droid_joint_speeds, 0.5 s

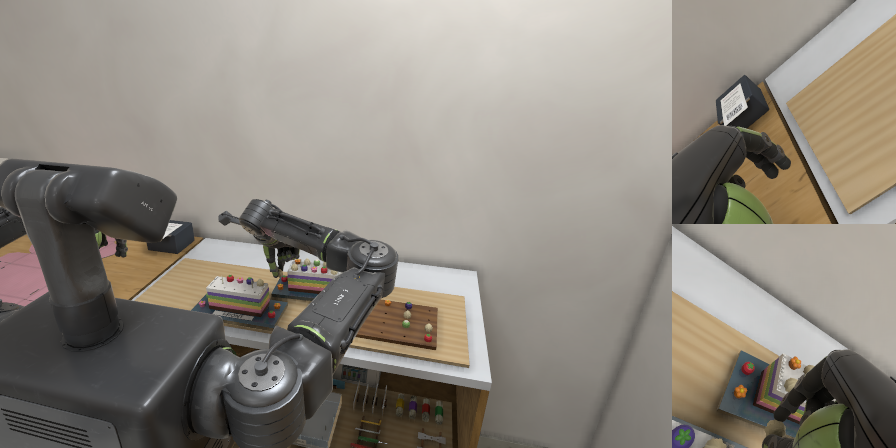R joints 95 19 -86 91 58 -87 78, 561 -24 980, 0 0 -100, 99 -11 0, 4, tips 15 33 125, 16 61 126, 6 44 70, -10 40 63, -22 39 57. L joints 67 84 -48 115 78 -76 29, 444 393 1012, 0 0 -100, -100 1 0, 69, tips 15 -5 124, 23 -89 125, 6 -88 125, -10 -40 66, -22 -39 60. Torso joints 362. Base. Camera -303 -392 1536, 88 22 -42, 24 -97 1

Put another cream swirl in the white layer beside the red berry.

[0.04, -0.66, 0.01, -0.46, 0.00, -0.13, 0.16, 0.99, 0.000, 0.000, 0.000, 0.000, 0.000, 0.000, 0.000, 0.000, 0.000, 0.000, 0.000, 0.000, 0.000, 0.000, 0.000, -0.01, 0.00, 0.00, 0.01, -0.01, 0.01, 0.01, 0.28, 0.000, 0.000, 0.000, 0.000, 0.000, 0.000, 0.000, 0.000, 0.000, 0.000, 0.000, 0.000, 0.000, 0.000, 0.000, 0.003, 0.000, 0.000, 0.000]
